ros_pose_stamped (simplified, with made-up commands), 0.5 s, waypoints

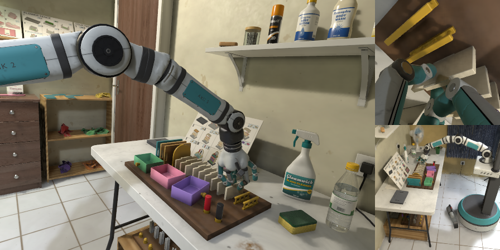R 853 37 806, 30 6 -95, -17 99 0, 20, tips 0 -16 147, -20 7 93, 11 15 146, -11 15 146, -76 -25 147. Base. Camera 333 -501 1153, 48 86 -20, 88 -47 10
pose: {position: {x: 0.8528, y: 0.0368, z: 0.8056}, orientation: {x: -0.083, y: 0.984, z: 0.015, w: 0.156}}
gripper: {position: 0.0197}
thumb: {thumb_x: 0.0000, thumb_y: -0.0159, thumb_z: 0.1467}
index: {index_x: -0.0200, index_y: 0.0068, index_z: 0.0929}
middle: {middle_x: 0.0113, middle_y: 0.0150, middle_z: 0.1463}
ring: {ring_x: -0.0113, ring_y: 0.0150, ring_z: 0.1463}
little: {little_x: -0.0761, little_y: -0.0250, little_z: 0.1470}
base: {forward: 0.0000, left: 0.0000, turn_left: 0.000}

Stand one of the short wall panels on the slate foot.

pose: {position: {x: 0.8531, y: 0.0366, z: 0.8053}, orientation: {x: -0.083, y: 0.984, z: 0.015, w: 0.156}}
gripper: {position: 0.0101}
thumb: {thumb_x: 0.0000, thumb_y: -0.0099, thumb_z: 0.1467}
index: {index_x: -0.0200, index_y: 0.0068, index_z: 0.0935}
middle: {middle_x: 0.0083, middle_y: 0.0120, middle_z: 0.1463}
ring: {ring_x: -0.0083, ring_y: 0.0120, ring_z: 0.1463}
little: {little_x: -0.0766, little_y: -0.0248, little_z: 0.1466}
base: {forward: 0.0002, left: 0.0000, turn_left: 0.000}
